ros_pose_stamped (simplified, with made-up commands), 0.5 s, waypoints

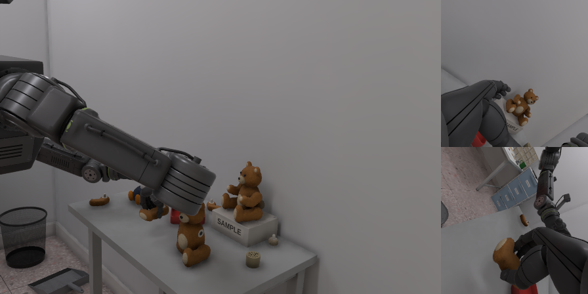R 442 -120 78, 27 8 -96, -9 99 6, 26, tips 14 19 104, 19 58 105, 3 58 105, -10 59 102, -23 54 92. L 510 -21 168, -11 -99 11, -99 11 1, 81, tips 12 22 96, 18 -101 97, 3 -102 98, -11 -102 95, -24 -98 78. Base. Camera -274 -940 562, 75 61 -25, 65 -76 6
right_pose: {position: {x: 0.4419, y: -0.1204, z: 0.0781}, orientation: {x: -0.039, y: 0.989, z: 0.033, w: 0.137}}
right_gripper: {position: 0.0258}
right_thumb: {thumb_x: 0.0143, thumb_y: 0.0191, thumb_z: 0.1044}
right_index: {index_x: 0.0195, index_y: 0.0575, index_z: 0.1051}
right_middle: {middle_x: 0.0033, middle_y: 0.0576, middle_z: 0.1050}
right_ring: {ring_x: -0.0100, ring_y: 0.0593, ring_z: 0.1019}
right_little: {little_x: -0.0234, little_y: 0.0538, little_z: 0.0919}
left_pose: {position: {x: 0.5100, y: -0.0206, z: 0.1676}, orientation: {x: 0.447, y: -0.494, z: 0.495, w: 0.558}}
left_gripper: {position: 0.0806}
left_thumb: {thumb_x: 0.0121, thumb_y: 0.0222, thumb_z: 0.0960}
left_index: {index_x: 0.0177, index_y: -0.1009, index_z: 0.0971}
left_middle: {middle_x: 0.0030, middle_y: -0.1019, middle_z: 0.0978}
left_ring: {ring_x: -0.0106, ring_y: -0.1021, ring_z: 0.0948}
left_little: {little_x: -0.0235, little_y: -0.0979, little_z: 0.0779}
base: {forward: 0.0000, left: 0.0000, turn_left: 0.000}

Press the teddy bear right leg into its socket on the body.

right_pose: {position: {x: 0.4939, y: -0.0887, z: 0.1724}, orientation: {x: 0.060, y: 0.973, z: 0.162, w: 0.151}}
right_gripper: {position: 0.0107}
right_thumb: {thumb_x: 0.0140, thumb_y: 0.0472, thumb_z: 0.0944}
right_index: {index_x: 0.0174, index_y: 0.0405, index_z: 0.1001}
right_middle: {middle_x: 0.0041, middle_y: 0.0498, middle_z: 0.1021}
right_ring: {ring_x: -0.0100, ring_y: 0.0562, ring_z: 0.1018}
left_pose: {position: {x: 0.5101, y: -0.0206, z: 0.1675}, orientation: {x: 0.447, y: -0.495, z: 0.494, w: 0.558}}
left_thumb: {thumb_x: 0.0122, thumb_y: 0.0229, thumb_z: 0.0965}
left_index: {index_x: 0.0176, index_y: -0.1015, index_z: 0.0962}
left_middle: {middle_x: 0.0031, middle_y: -0.1019, middle_z: 0.0978}
left_ring: {ring_x: -0.0109, ring_y: -0.1024, ring_z: 0.0947}
left_little: {little_x: -0.0235, little_y: -0.0988, little_z: 0.0767}
